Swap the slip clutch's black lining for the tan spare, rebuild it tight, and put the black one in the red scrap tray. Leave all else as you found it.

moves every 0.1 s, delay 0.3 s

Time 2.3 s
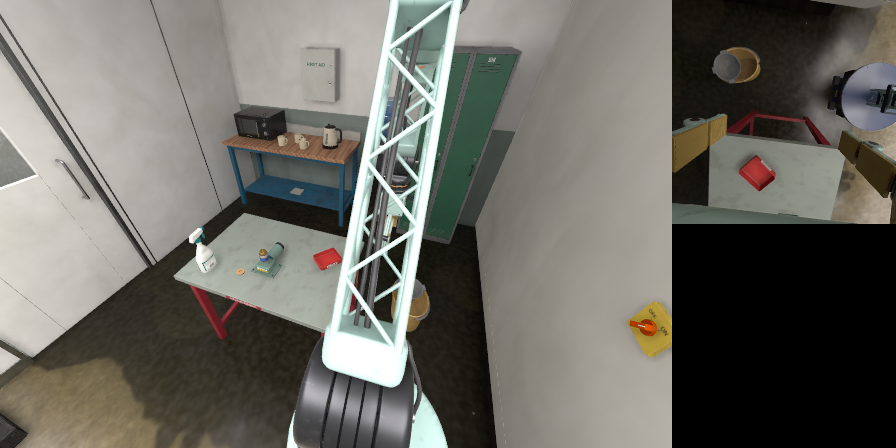C539 R555672436500600500463500407176e539483382

hold
R493501501500505500500
R483503504500513500500
R469506507500518500500
R459509509500519500500
R452510510500519500500
R450509511500519500500
R450509511500518501500
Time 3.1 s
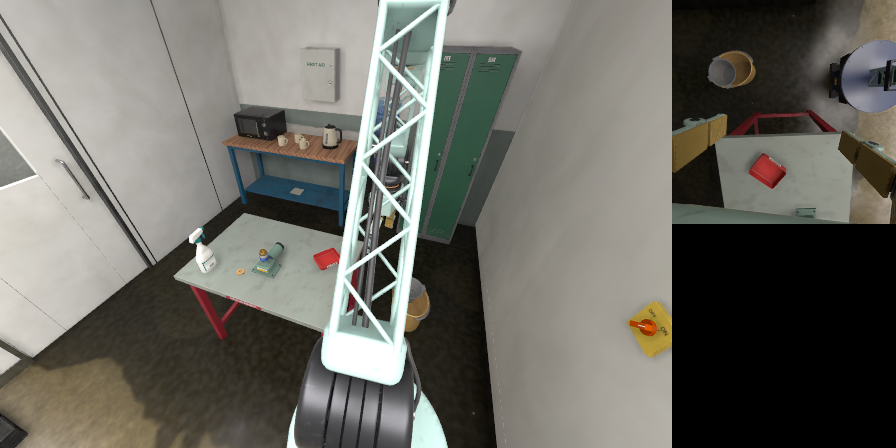C539 R545674439500600500445500416176e534484384

R450510511501518501500
R451510510501519501500
R450510510501519502500
R450510510501518502500
R450510511500518502500
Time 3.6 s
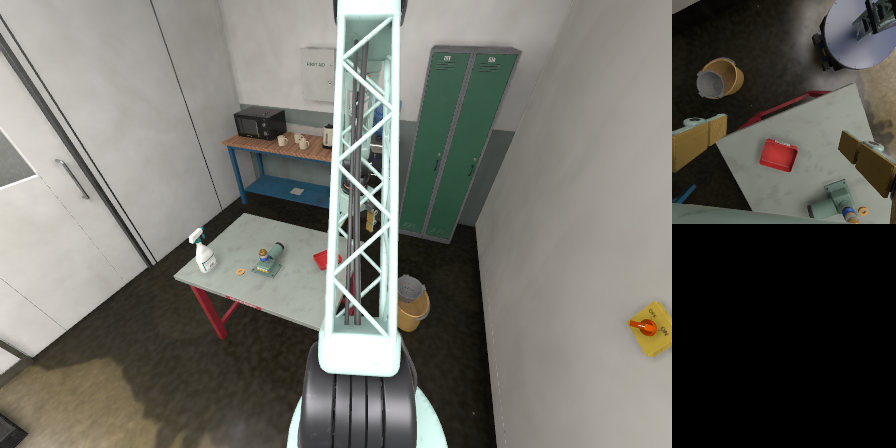C539 R518679445502600500419501441176e516488392

R450509510500519502500
R451510510501519502500
R450510511501519502500
R450510511501518502500
R451510511501518502500
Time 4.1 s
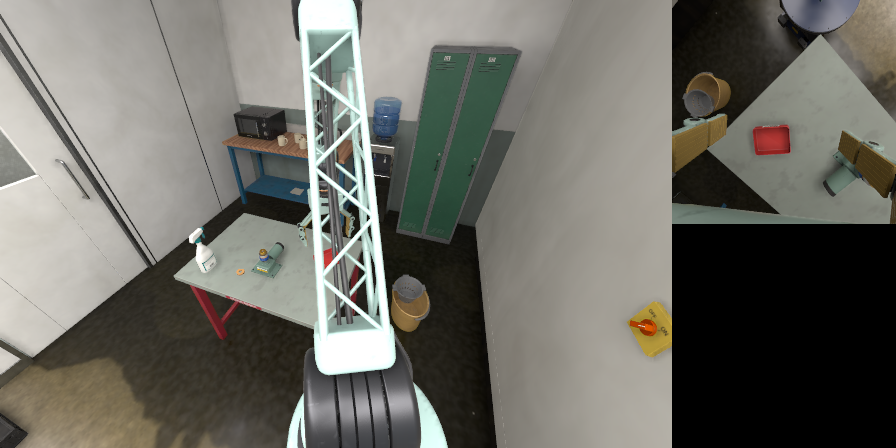C539 R491684451502600499403501475176e497494397

R451510511501519502500
R452509510501519502500
R454509510501518502500
R463507508501518502500
R476505505500518501500
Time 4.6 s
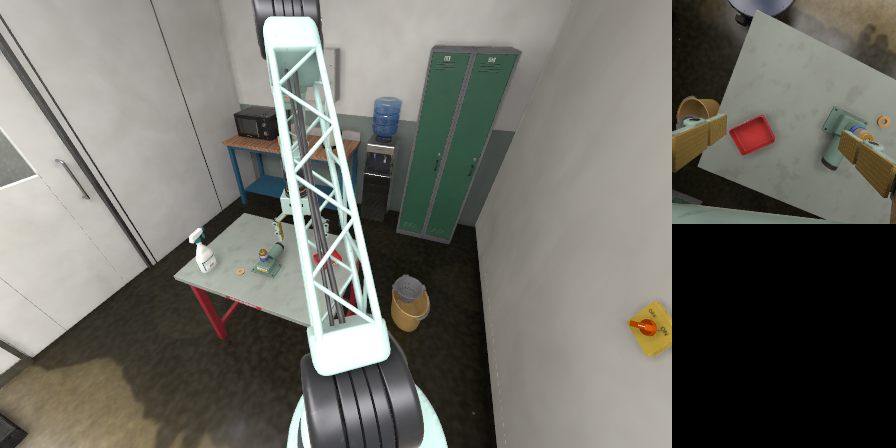C539 R464690457501600500401501511176e479501401

R488503503501513502500
R495501501501506502500
R499500500
hold
hold
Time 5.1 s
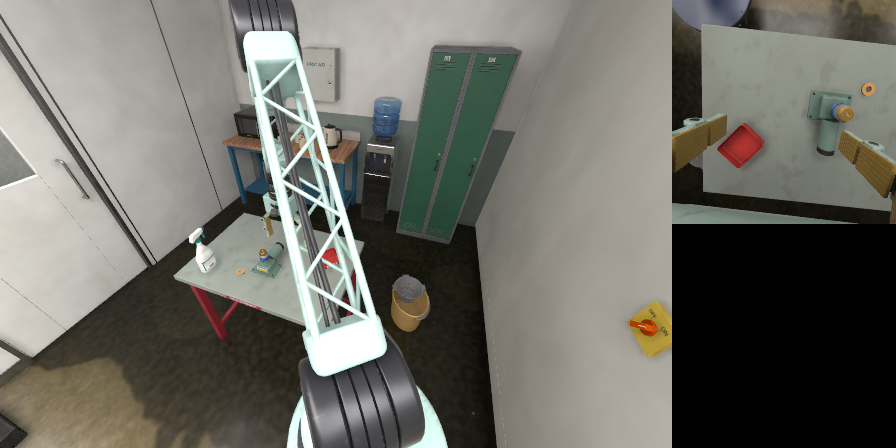C539 R450693460501600500408501540176e468507402

hold
R498500501500501500460
R487502503500504500460
R474506506500507500460
R461510509500508500460
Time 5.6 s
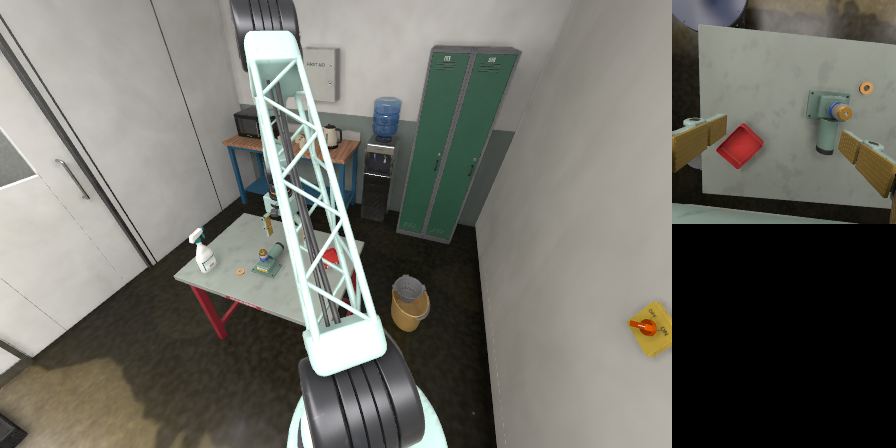C539 R450693460500600500408500540176e468507402

R452514511500509500460
R448518512501509500460
R450521511501508501460
R459520509501508501460
R470519507501508501460
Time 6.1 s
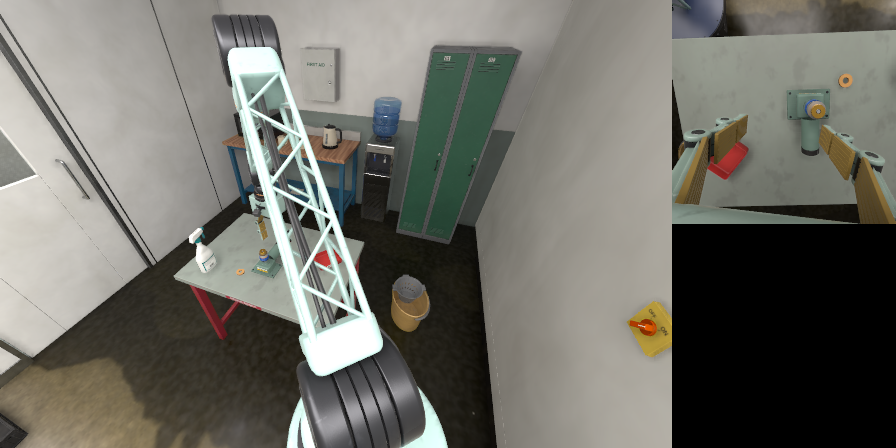C539 R431697465501600499415501553116e458514404

R482515504501508502474
R491510502501508502500
R497505500501505502500
R498503500
hold
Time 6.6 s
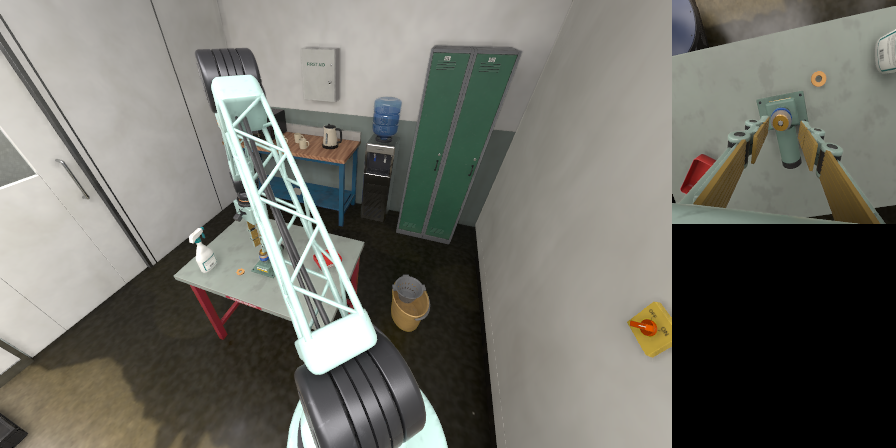C539 R414707469502600499425502566054e444527407

hold
R504503497
R507507494500501500500
R505510495
R502510499
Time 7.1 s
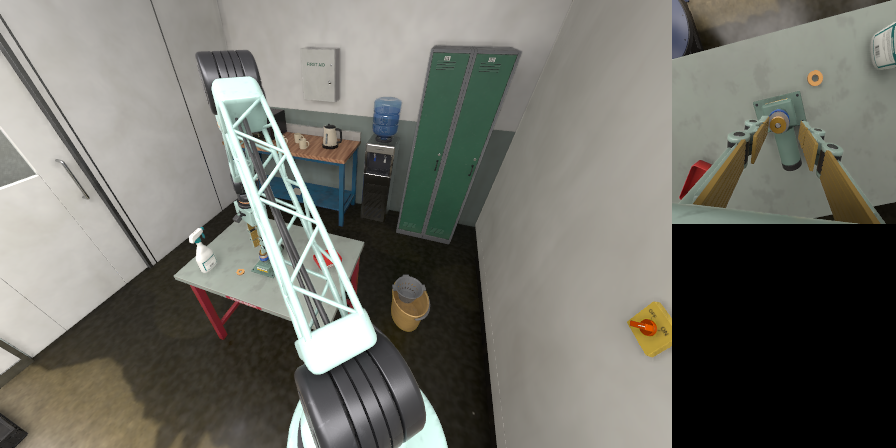C539 R413708469500600500426500568054e444528407

R501506500
R500502500
hold
hold
R500500500500501500469
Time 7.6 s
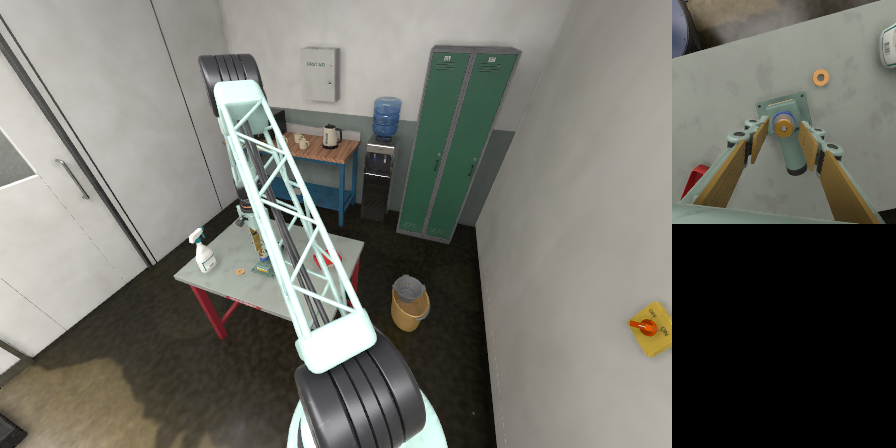C539 R415712467500600500427500568053e444530408

R500500500
hold
hold
hold
hold
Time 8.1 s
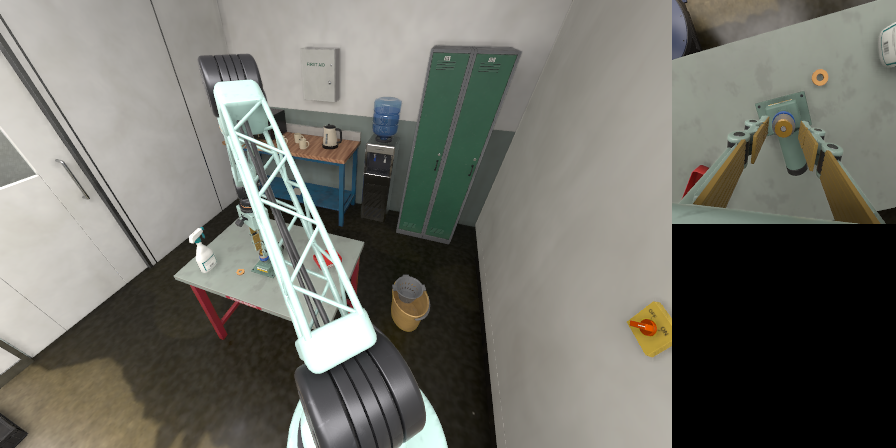C539 R415712467500600500428500569051e444530408

hold
hold
hold
R500500500500500500490
hold
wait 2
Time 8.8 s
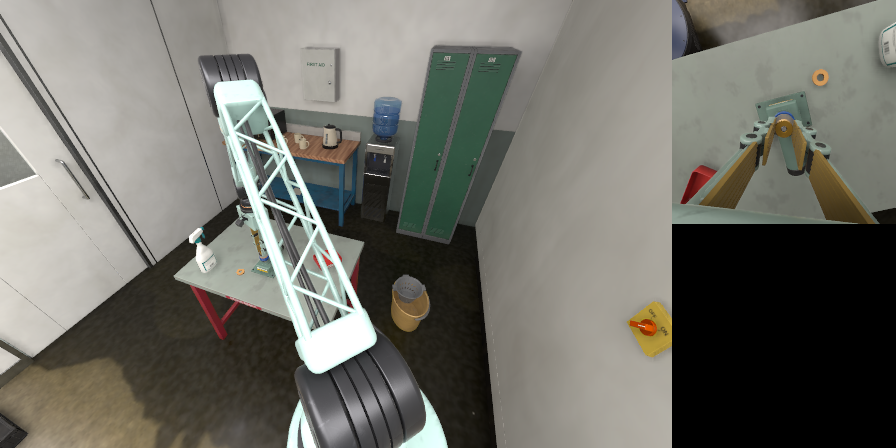C539 R415712467500600500428500569029e444530408

hold
R500500500500483500500
R500500500500465500500
R500500500500459500500
R500500500500460500500
R500500500500460500500
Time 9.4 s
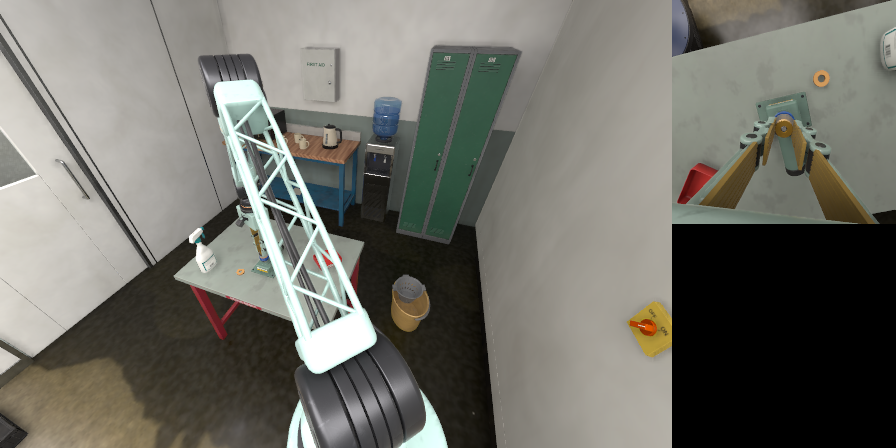C539 R415712467500600500421500562029e444530408

R500500501500460500500
R500500501500460500500
R500500501500460500500
R499500500500460500500
R499500500500460500500
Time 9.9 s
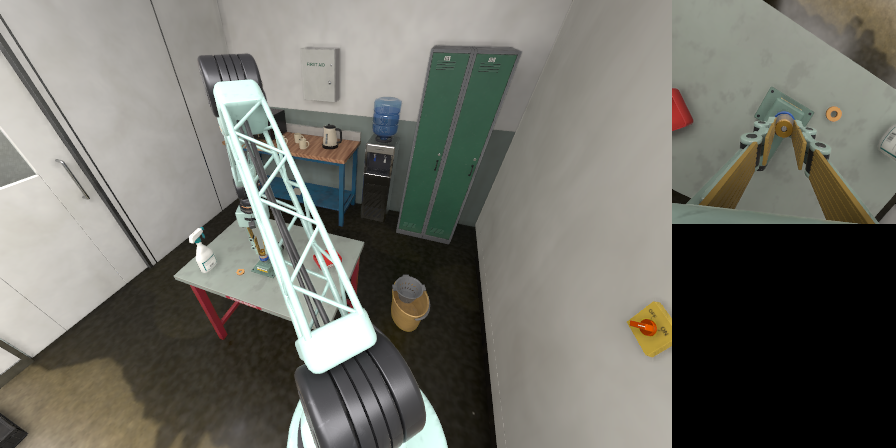C539 R415712467500600500401500489029e444530408

R500500501500460500500
R500500501500460500500
R500500501500460500500
R499500500500460500500
R499500500500460500500
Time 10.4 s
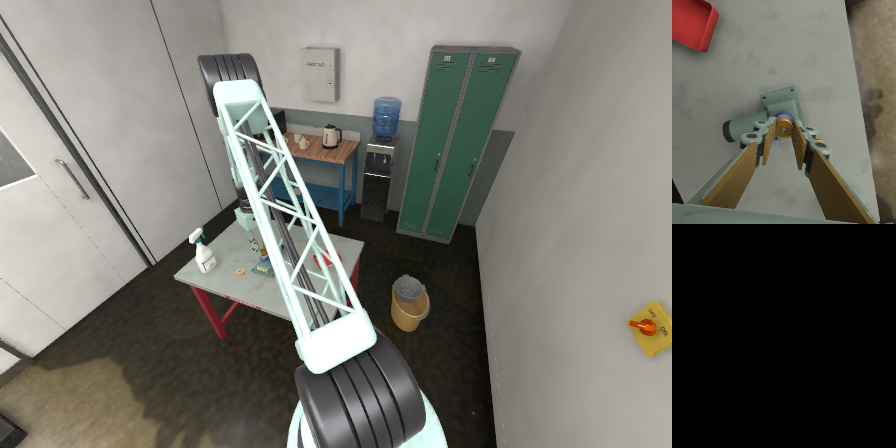C539 R415712467500600500436500423029e444530408

R499500500500460500500
R500500500500460500500
R500500500500460500500
R499500500500459500500
R499500500500460500500
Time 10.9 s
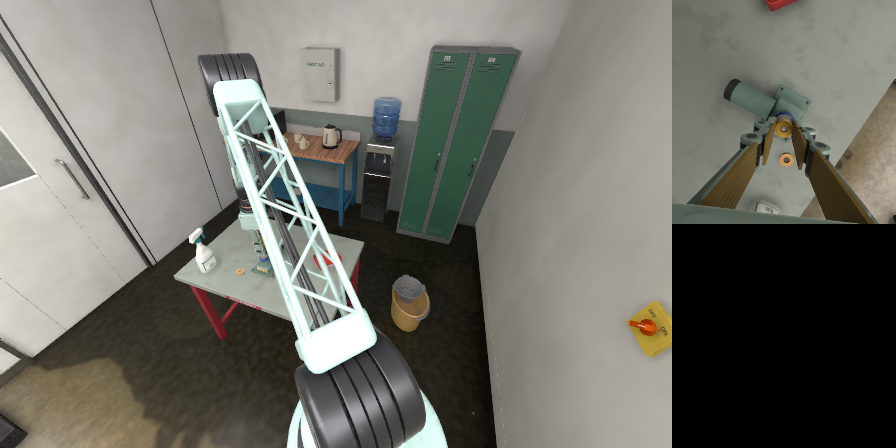C539 R415712467500600500507500400029e444529408

R499500500500460500500
R500500500500460500500
R500500500500460500500
R499500500500460500500
R499500500500460500500
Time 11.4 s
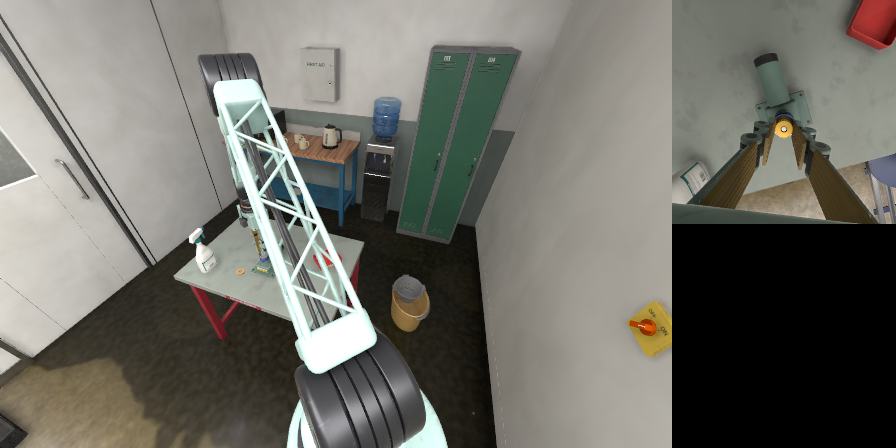C539 R415712467500600500575500433029e444529408

R499500500500460500500
R500500500500461500500
R500500500500472500500
R500500500500488499500
hold
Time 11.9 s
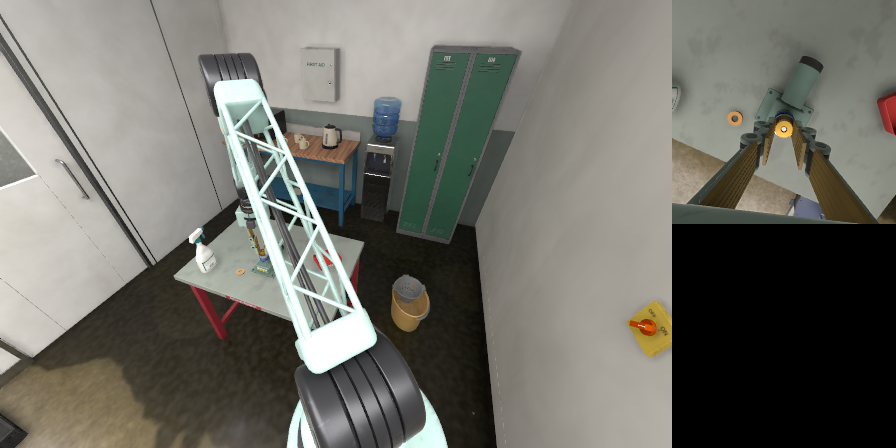C539 R415712467500600500600500504029e444529408

hold
R500500500500502500510
R500500500500507500509
R500500500500520499500
R500500500500533500500
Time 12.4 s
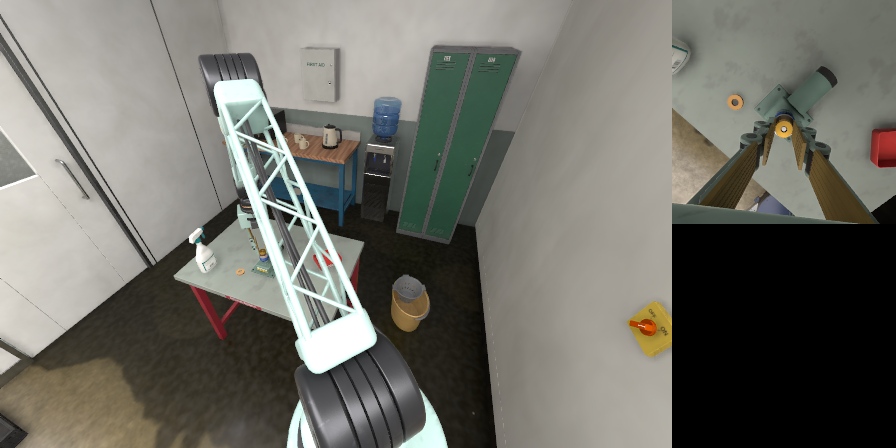C539 R415712467500600500596500529029e444529408

R499500500500539500500
R500500500500540500500
R500501500500540500500
R500500500500539500500
R500500500500539500500
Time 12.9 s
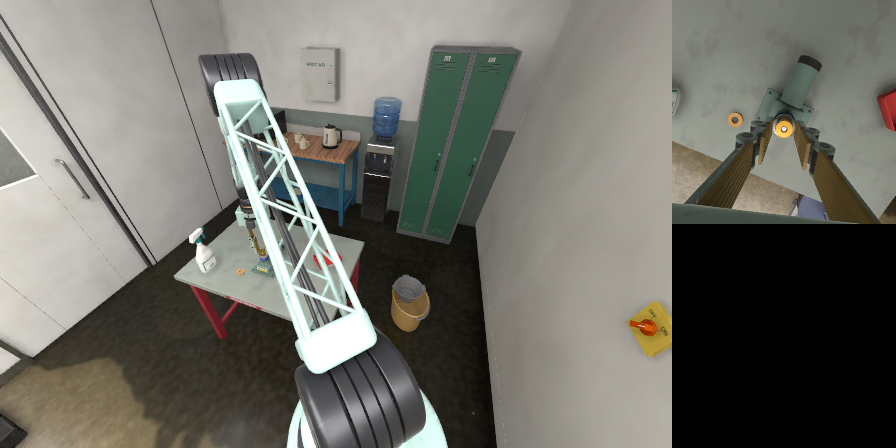C539 R415712467500600500599500486038e444529408

R500500500500539500500
R500500500500540500500
R500500500500540500500
R500500500500539500500
R500500500500539500500
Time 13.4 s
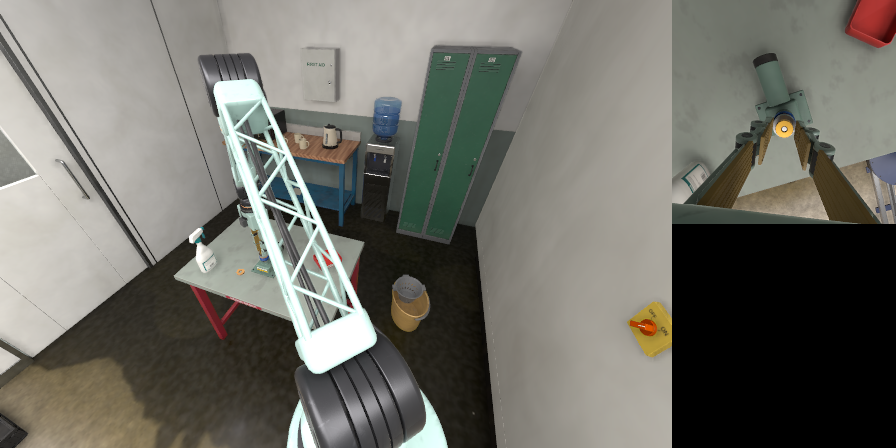C539 R415712467500600500562500422038e444530408

R500500500500540500500
R500500500500540500500
R500500500500539500500
R500500500500539500500
R500500500500539500500
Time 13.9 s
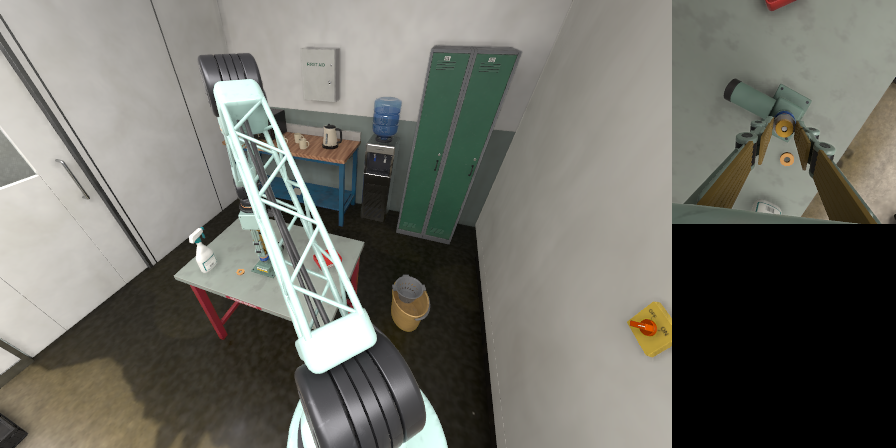C539 R415712467500600500491500400038e444530408

R500500500500540500500
R500501500500540500500
R500501500500539500500
R500500500500539500500
R500500500500539500500
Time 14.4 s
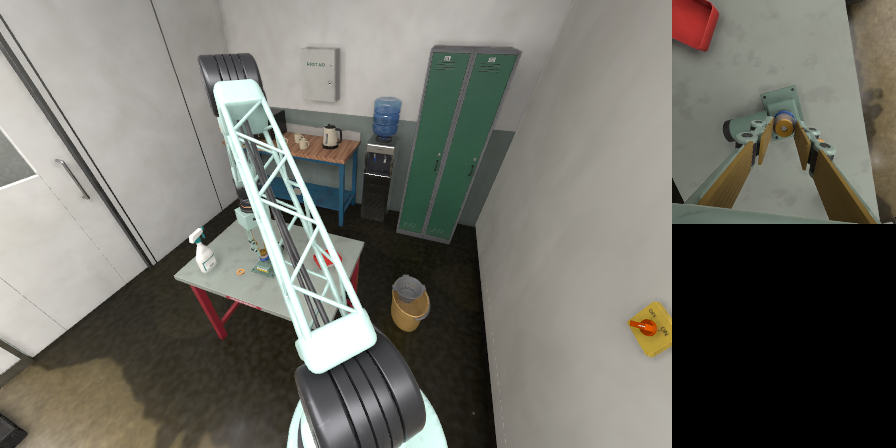C539 R415712467500600500425500434038e444530408

R500500500500539500500
R500500500500540500500
R500500500500540500500
R500500500500539500500
R500500500500539500500
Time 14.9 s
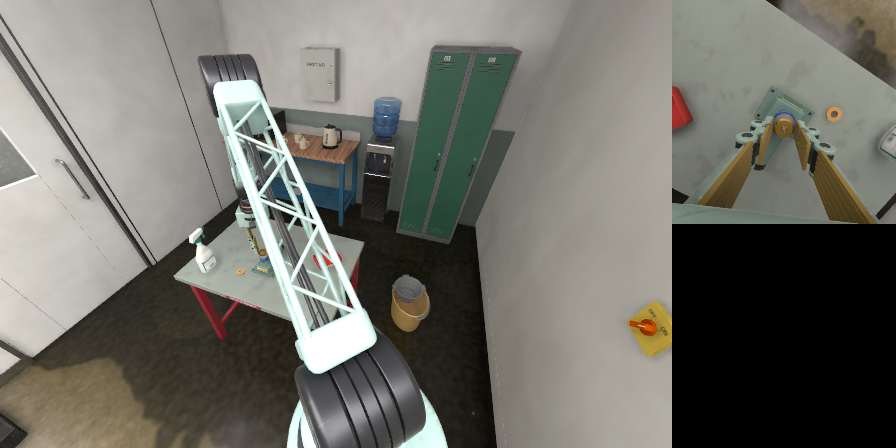C539 R415713467500600500400500503038e444530408

R500500500500539500500
R500500500500539500500
R500500500500540500500
R500500500500540500500
R500500500500539500500
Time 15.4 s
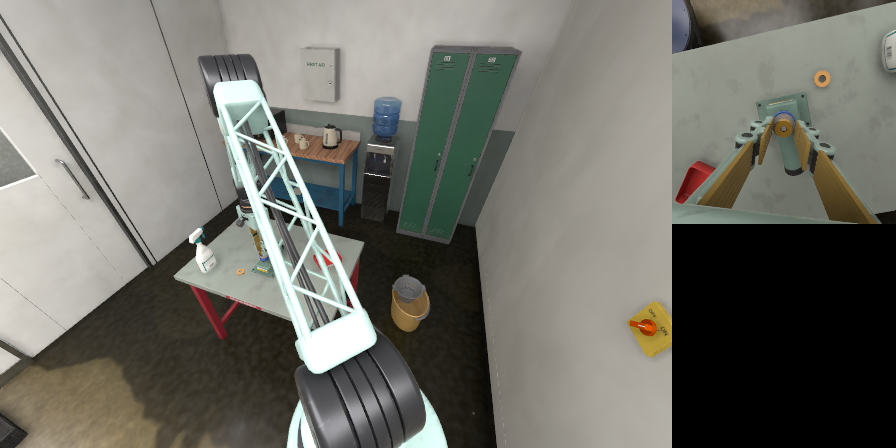C539 R415712467500600500429500571038e444530408

R500500500501539500500
R500500500501540500500
R500500500500540500500
R500501500500539500500
R500500500500539500500
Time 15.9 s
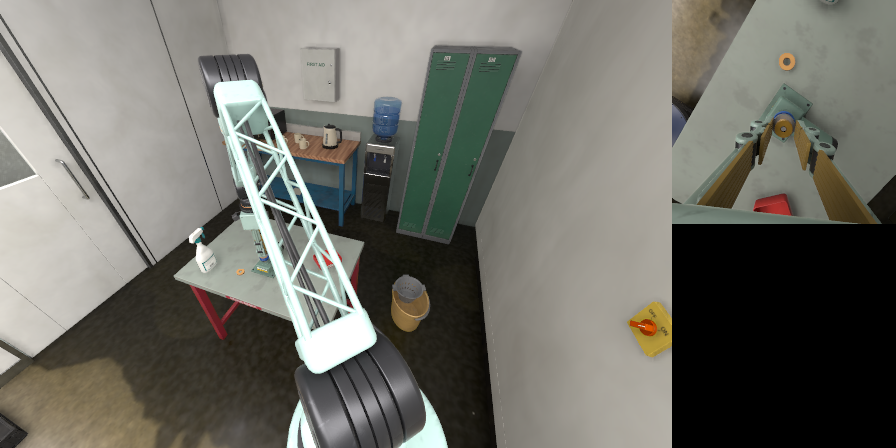C539 R415712467500600500497500600038e444530408

R500500499500539500500
R500500500500538500500
R500500500500525500500
hold
hold
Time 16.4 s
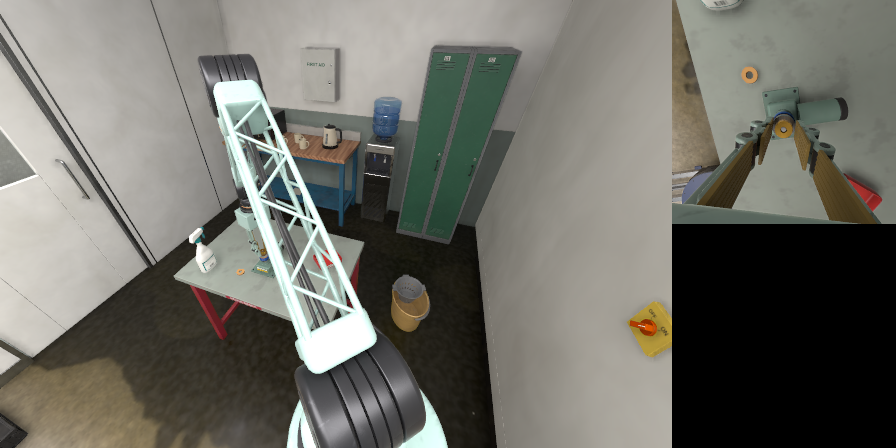C539 R415713467500600500567500574038e444530408

hold
R500500500500498500484
R500500500500497500500
R500500500500496500500
R500500500500492500500
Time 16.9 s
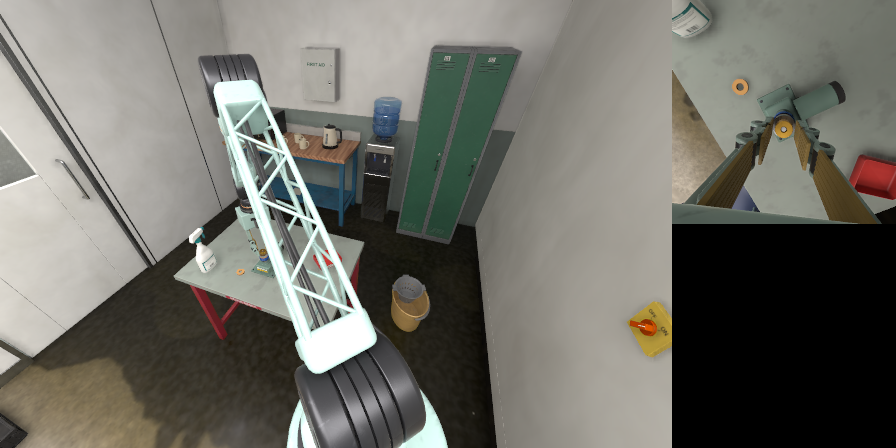C539 R415713467500600500581500558038e444530408

R500500500500480500500
R500500500500467500500
R500500500500461500490
R500500500500461500500
R500500500500461500500
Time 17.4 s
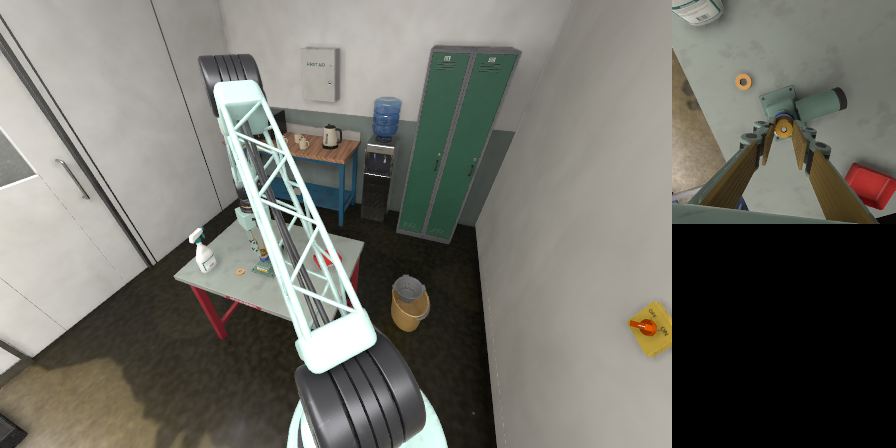C539 R415713467500600500570500571029e444530408

R500500500500461500500
R500500500500461500500
R500500500500461500500
R500500500500460500500
R500500501500460500500
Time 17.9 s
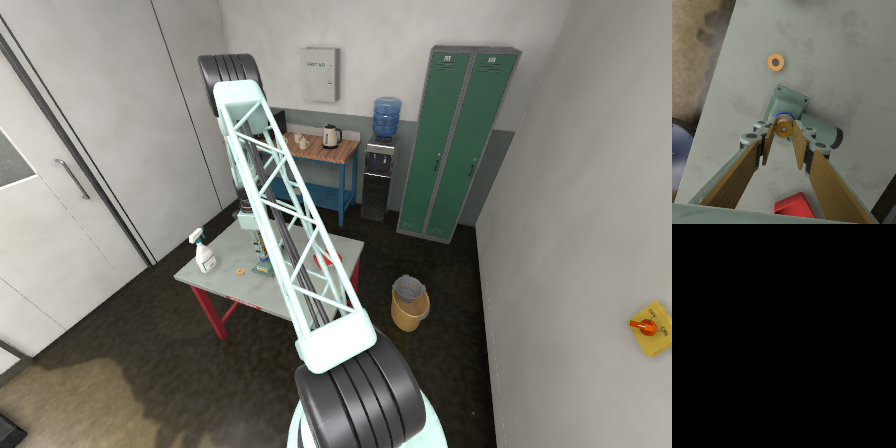C539 R415712467500600500503500600029e444530408

R500500501500461500500
R500500501500461500500
R500500501500461500500
R500500501500461500500
R500500501500461500500
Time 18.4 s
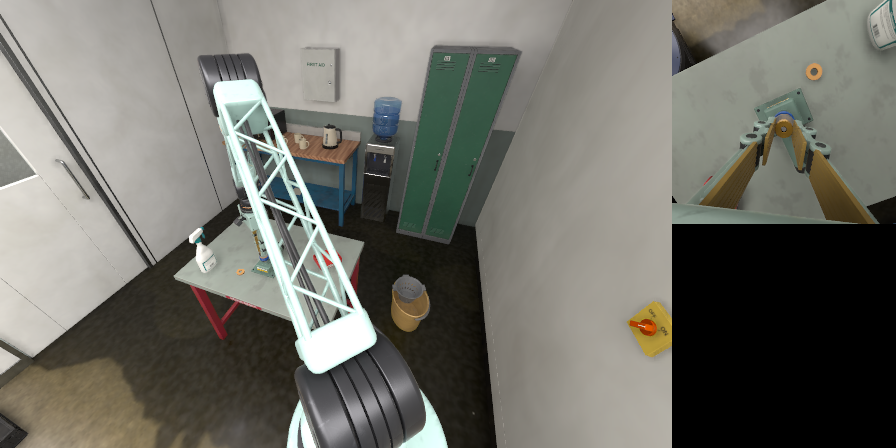C539 R415712467500600500434500575029e444530408

R500500501500461500500
R500500501500460500500
R500500501500460500500
R500500501500461500500
R500500501500461500500
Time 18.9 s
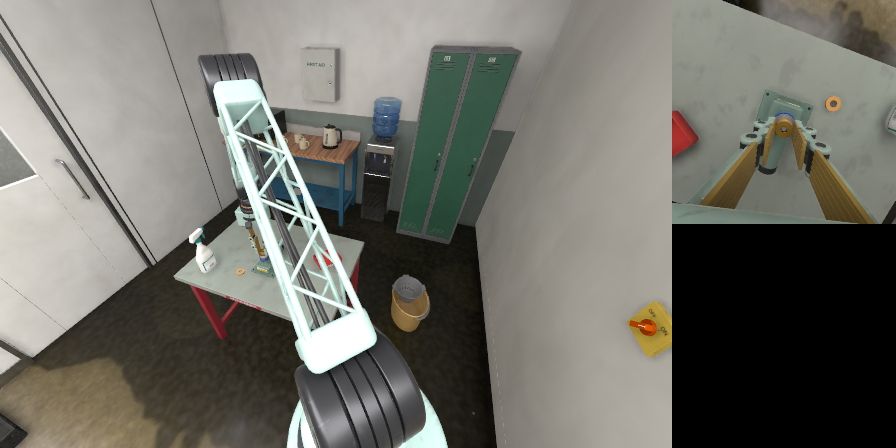C539 R415712467500600500400500510029e444530408

R500500501500461500500
R500500501500461500500
R500500501500461500500
R500500501500461500500
R500500501500461500500
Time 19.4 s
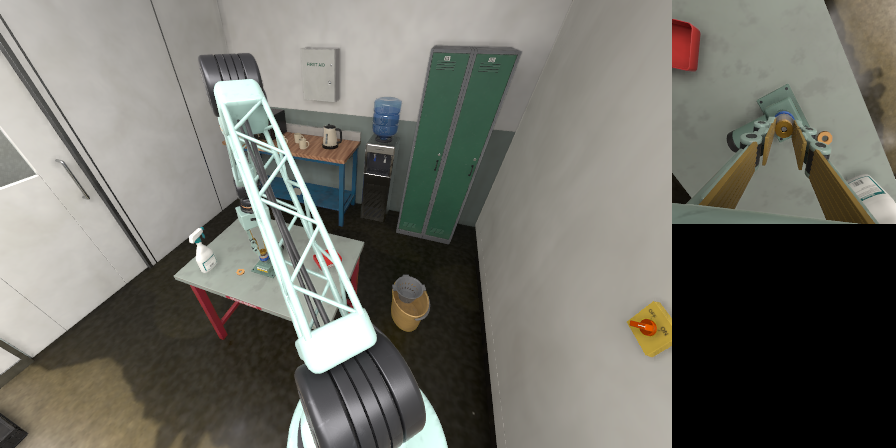C539 R415712467500600500421500439029e444530408

R500500500500460500500
R500500500500461500500
R500500500500461500500
R500500500500461500500
R500500500500460500500
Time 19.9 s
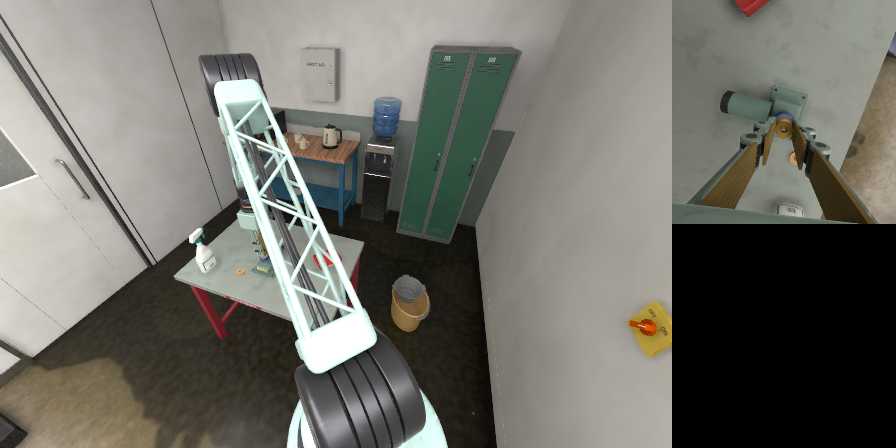C539 R415712467500600500484500401029e444530408

R500500500500460500500
R500500500500461500500
R500500500500461500500
R500500500500461500500
R500500500500461500500
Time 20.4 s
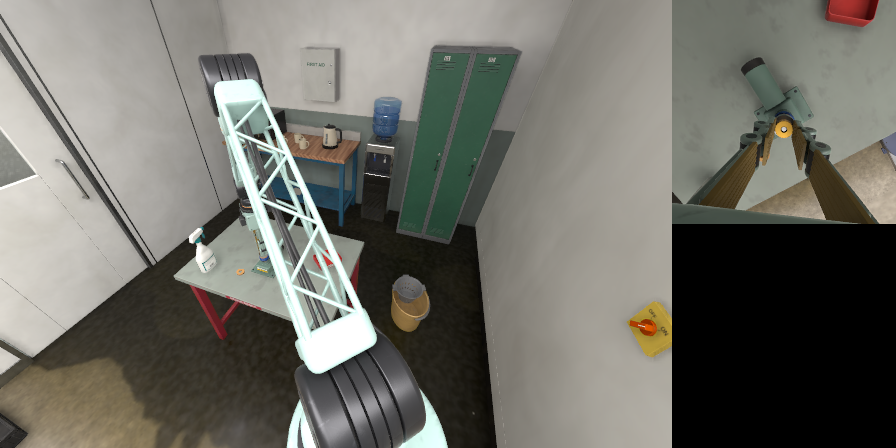C539 R415712467500600500556500417029e444530408

R500500500500461500500
R500500500500461500500
R500500500500461500500
R500500500500462500500
R500500500500476500500
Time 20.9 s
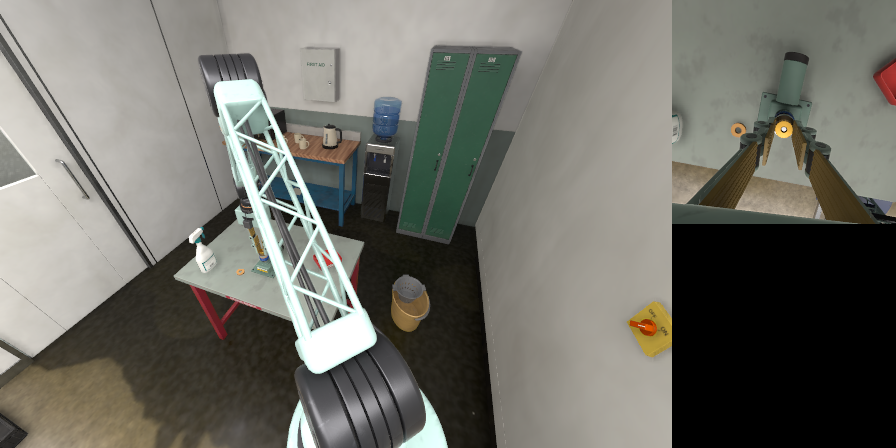C539 R415712467500600500598500478029e444530408

R500500500500491500500
hold
hold
R500500500500503500510
R500500500500507500509
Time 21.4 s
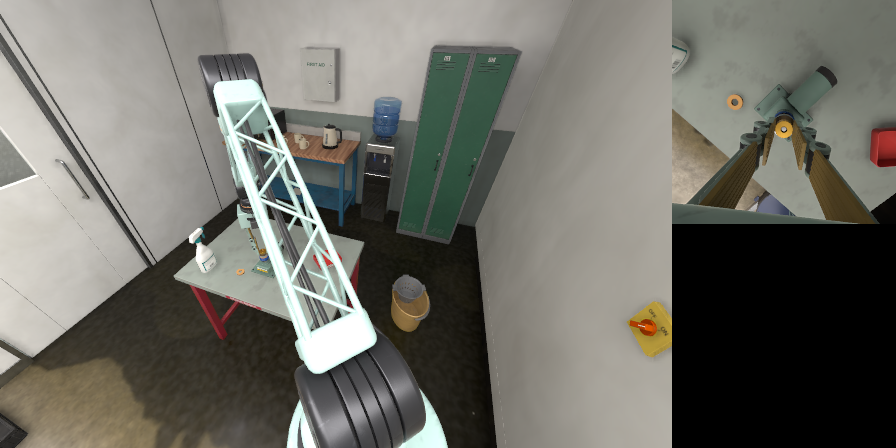C539 R415712467500600500596500529029e444530408

R500500500500519500500
R500500500500533500500
R500500500500539500500
R500500500500540500500
R500500500500540500500
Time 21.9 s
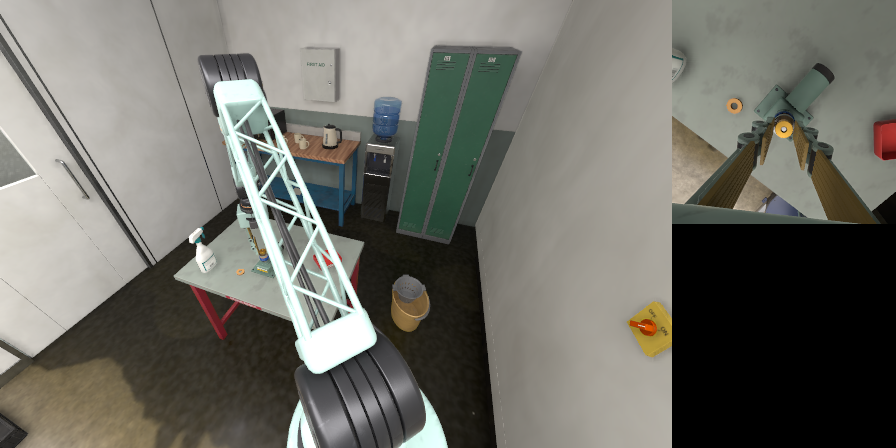C539 R415712467500600500599500516039e444530408

R500500500500539500500
R500500500500539500500
R500500500500540500500
R500500500500539500500
R500500500500539500500
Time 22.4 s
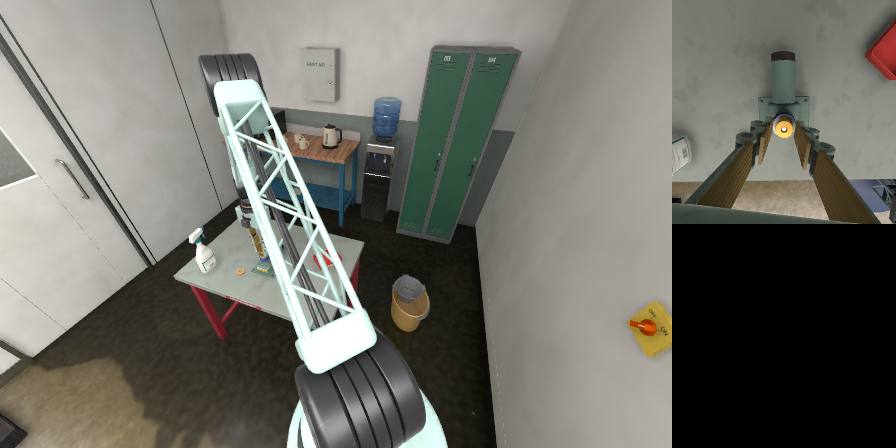C539 R415712467500600500583500444038e444530408

R500500500500539500500
R500500500500540500500
R500500500500540500500
R500500500500539500500
R500500500500539500500
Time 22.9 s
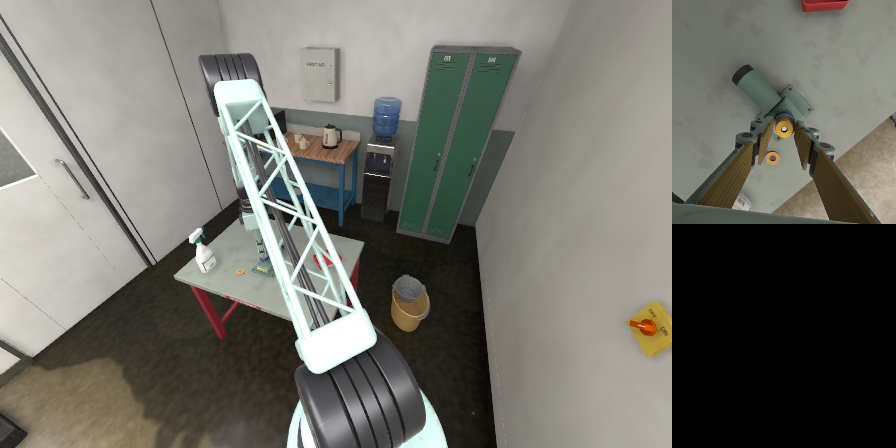C539 R415712467500600500522500402038e444530408

R500500500500539500500
R500500500500540500500
R500500500500540500500
R500500500500539500500
R500500500500539500500
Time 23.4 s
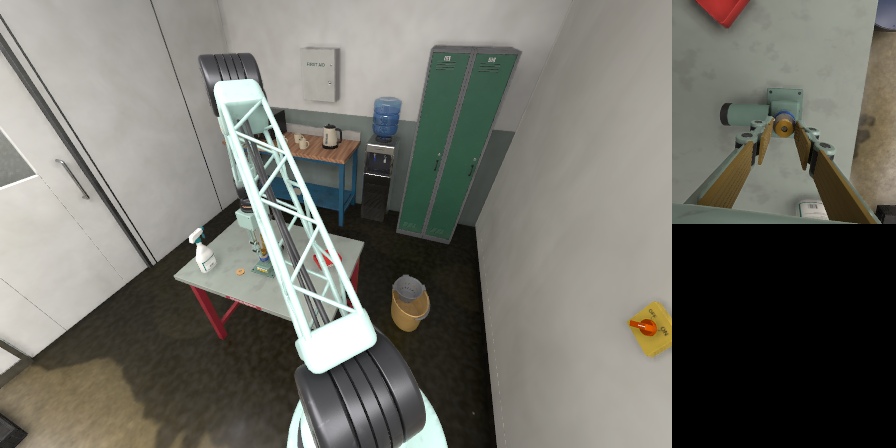C539 R415712467500600500449500414038e444529408

R500500500500540500500
R500500500500540500500
R500500500500539500500
R500500500500539500500
R500500500500539500500
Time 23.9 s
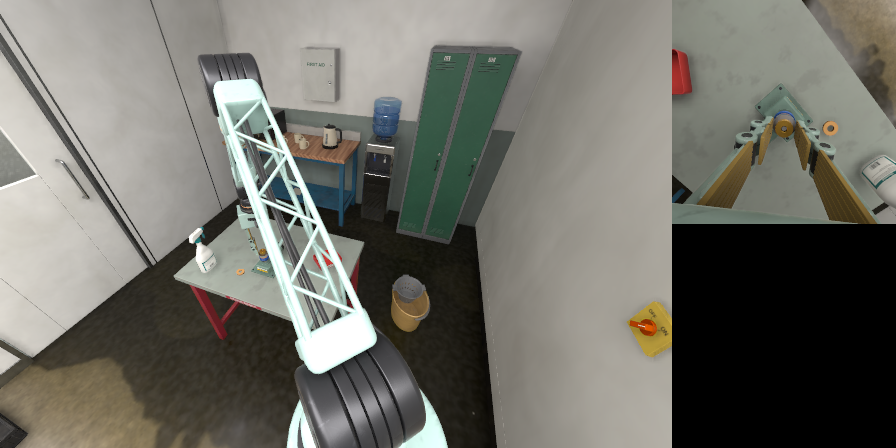C539 R415712467500600500404500473038e444529408

R500500500500539500500
R500500500500539500500
R500500500500540500500
R500500500500540500500
R500500500500539501500
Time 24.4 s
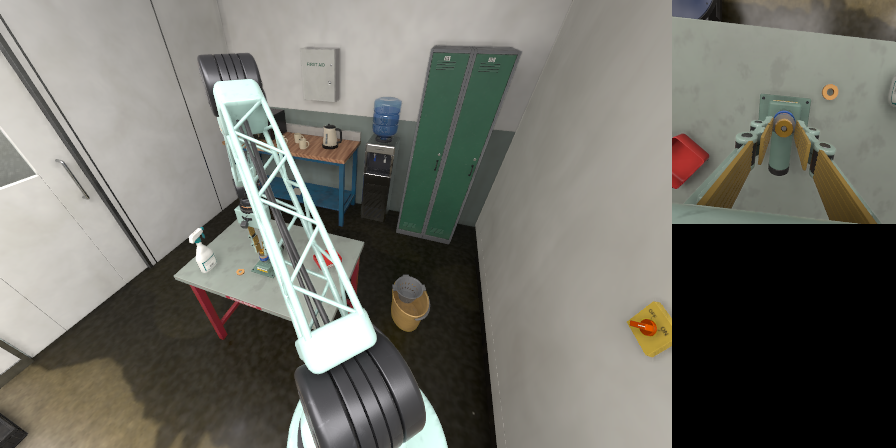C539 R415712467500600500411500546038e444529408

R500500500500539501500
R500500500500540500500
R500500500500539500500
R500500500500539500500
R500500500500540500500
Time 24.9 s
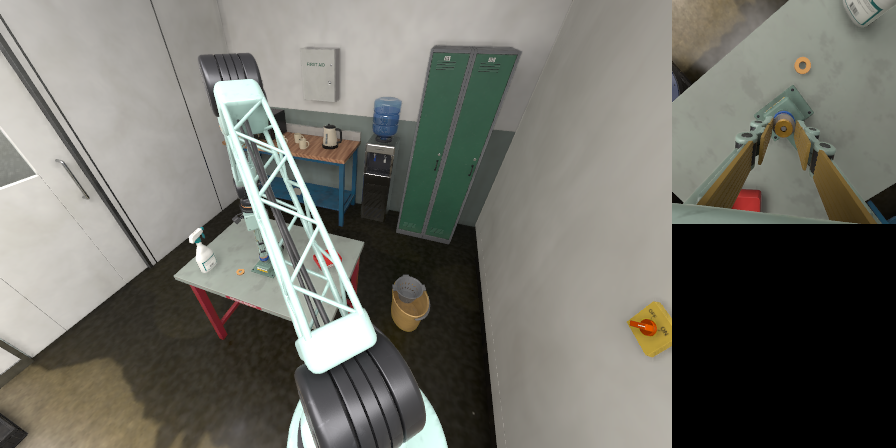C539 R415712467500600500467500594038e444529408

R500500500500540500500
R500500499500539500500
R500500500500539500500
R500500500500537500500
R500500500500524500500
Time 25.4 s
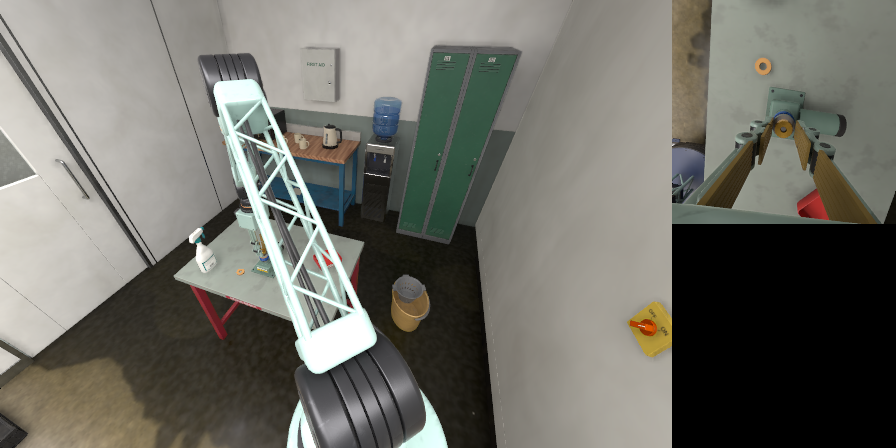C539 R415712467500600500541500591038e444530408

R500500500500509500500
hold
hold
R500500500500498500484
R500500500500497500500
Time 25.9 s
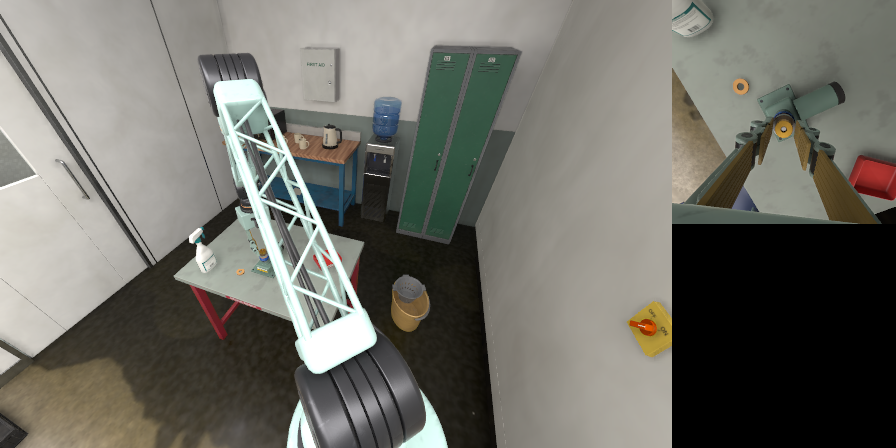C539 R415712467500600500581500558038e444530408

R500500500500496500500
R500500500500492500500
R500500500500480500500
R500500500500467500500
R500500500500461500500
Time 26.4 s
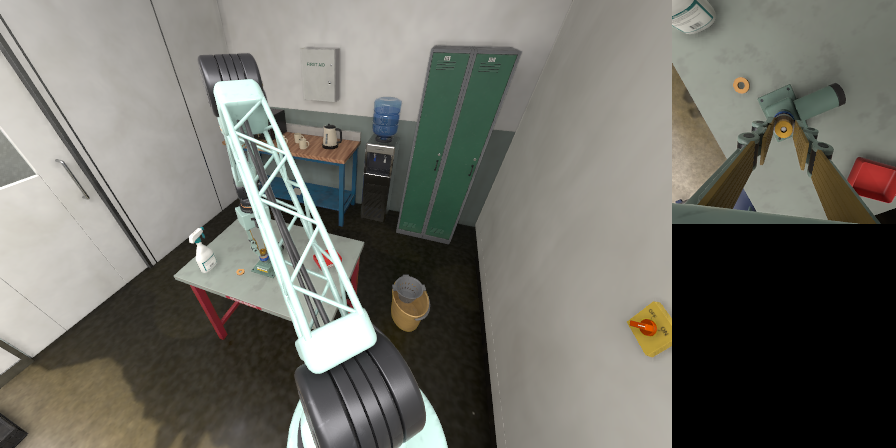C539 R415712467500600500579500562030e444530408

R500500500500460500490
R500500500500461500500
R500500500500461500500
R500500500500461500500
R500500500500461500500
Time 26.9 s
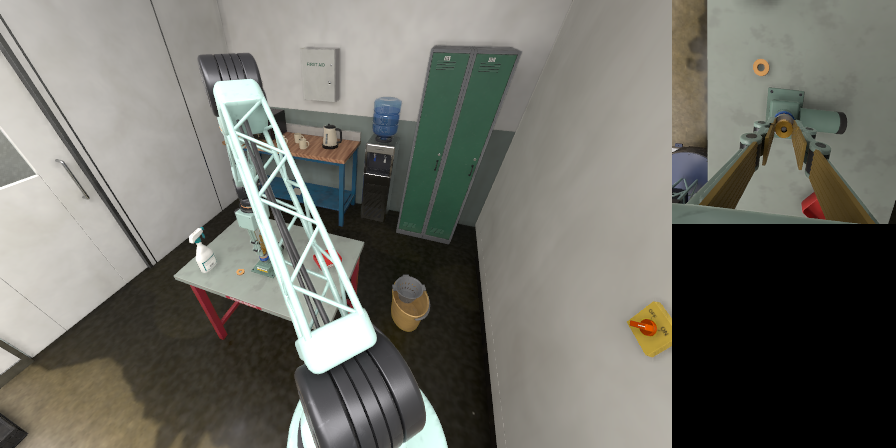C539 R415712467500600500531500595029e444529408

R500500500500461500500
R500500500500461500500
R500500500500461500500
R500500500500460500500
R500500500500460500500
